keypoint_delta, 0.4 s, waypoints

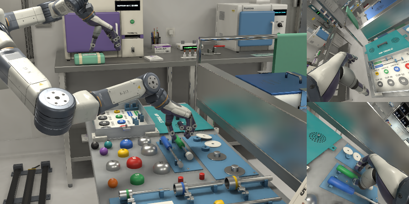R 89 472 1175, 9 100 2, 97 -9 23, 28, tips 15 25 124, 24 68 125, 6 68 125, -10 40 66, -21 39 60. L -204 232 1551, 0 100 0, -88 0 -47, 96, tips 15 12 123, 21 -106 124, 4 -106 125, -13 -107 122, -28 -104 102. Base. Camera 526, 0 29 96, 100 1 0

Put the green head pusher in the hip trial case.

R500516498504500501496500499t500500500i500500500m500500500r500500500l500500500 L499501500 B500499500
